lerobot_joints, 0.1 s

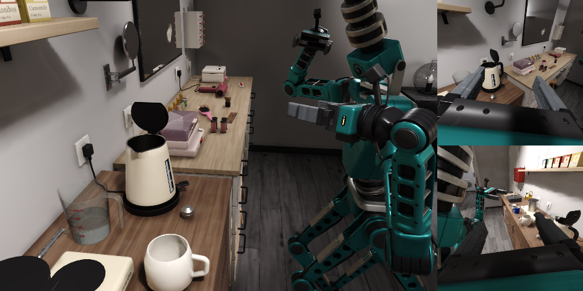R joints 73 48 -6 137 -69 63 14, 251 -87 457, 24 97 -7, 96 -23 17, 94. L joints 10 56 64 118 -61 87 -19, 305 383 391, 74 -67 -7, -68 -72 -16, 94. Torso joints 104. Camera 411 1063 609, 11 -90 -42, -99 -13 0
{"right_j1.pos": 73.1, "right_j2.pos": 48.4, "right_j3.pos": -5.5, "right_j4.pos": 136.6, "right_j5.pos": -68.9, "right_j6.pos": 62.5, "right_j7.pos": 13.5, "right_grip.pos": 100, "left_j1.pos": 10.1, "left_j2.pos": 56.2, "left_j3.pos": 64.4, "left_j4.pos": 118.0, "left_j5.pos": -61.2, "left_j6.pos": 87.0, "left_j7.pos": -19.5, "left_grip.pos": 100, "t1.pos": 103.5}

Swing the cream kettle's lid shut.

{"right_j1.pos": 76.0, "right_j2.pos": 48.1, "right_j3.pos": -6.8, "right_j4.pos": 135.0, "right_j5.pos": -68.7, "right_j6.pos": 63.1, "right_j7.pos": 14.1, "right_grip.pos": 100, "left_j1.pos": 10.6, "left_j2.pos": 58.2, "left_j3.pos": 64.1, "left_j4.pos": 117.1, "left_j5.pos": -60.6, "left_j6.pos": 86.2, "left_j7.pos": -18.7, "left_grip.pos": 100, "t1.pos": 83.7}
